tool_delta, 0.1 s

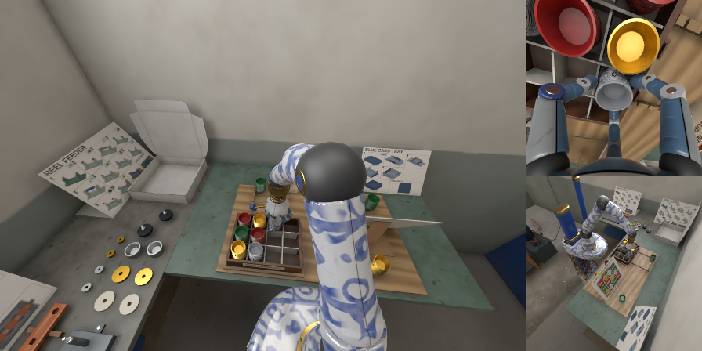R 50 663 434, -1 100 0, 32 0 95, 55, tips 0 -36 146, 31 17 146, -31 18 146. Base. Camera 1567, 0 68 73, 100 0 0

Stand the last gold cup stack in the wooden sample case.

R500500494500500500502t500499500i501500500m500500500 B500500500
